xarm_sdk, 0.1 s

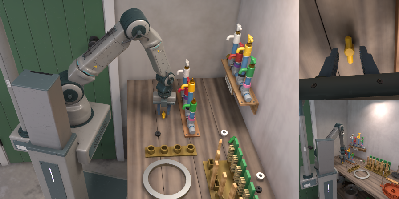R 303 -362 794, 0 0 -100, 18 -98 0, 36. Base. Camera -893 -564 1898, 75 17 -64, 23 -97 1
arm.set_servo_cartesian([302.9, -361.7, 793.9, 179.8, -0.2, 10.2])
arm.set_gripper_position(282)
base.move(0.0, 0.0, 0.0)

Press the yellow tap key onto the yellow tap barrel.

arm.set_servo_cartesian([302.8, -361.8, 782.9, 179.7, -0.3, 10.1])
